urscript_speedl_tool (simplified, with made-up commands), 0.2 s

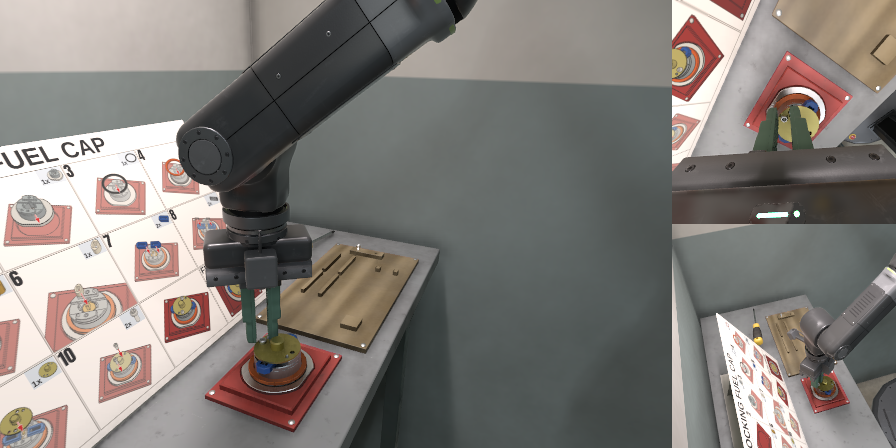R -80 294 424, 0 100 0, 97 0 24, 13. Base. Camera 344, 1 35 94, 100 -2 0

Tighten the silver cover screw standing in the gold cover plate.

speedl(in_tool([-0.003, -0.009, 0.005, 0.00, 0.00, -1.43]), a=5)
rq_move(203)
set_base([0.000, 0.000, 0.00])
